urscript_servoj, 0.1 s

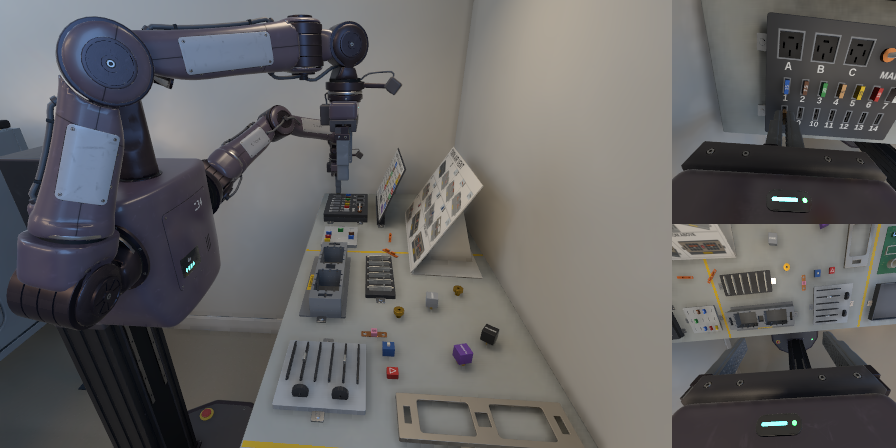R joints 166 -13 -139 70 -21 91 -159, 437 80 355, 0 0 -100, 0 -100 0, 110. L joints -41 124 -17 45 -54 61 75, 363 754 61, 0 0 -100, 1 -100 0, 4. Torso joints 623. Base. Camera 481 -571 536, -9 90 -43, 100 9 -2
servoj([2.8991, -0.2250, -2.4230, 1.2287, -0.3745, 1.5836, -2.7696]) # right
rq_move(0) # right
servoj([-0.7220, 2.1640, -0.3035, 0.7862, -0.9426, 1.0645, 1.3174]) # left
rq_move(245) # left
set_torso([0.623])
set_base([0.000, 0.000, 0.0000])

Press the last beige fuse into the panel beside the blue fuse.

servoj([-0.7297, 2.1565, -0.2934, 0.7882, -0.9358, 1.0541, 1.3233]) # left
rq_move(254) # left
